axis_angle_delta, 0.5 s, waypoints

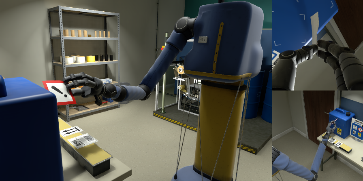R 1061 -124 315, 92 26 30, -39 65 65, 0, tips 0 -10 175, 15 7 177, -15 7 177. Base. Camera 1397 573 482, -69 -68 -25, -71 71 1

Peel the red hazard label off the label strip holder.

position: 1.2 -0.2 -0.2; rotation: -0.29 -0.26 0.92 0.4; thumb: 0.0 1.9 -1.0; index: 0.0 -1.4 -0.6; middle: 0.0 -1.6 -0.7
base: 0.0 0.0 0.0
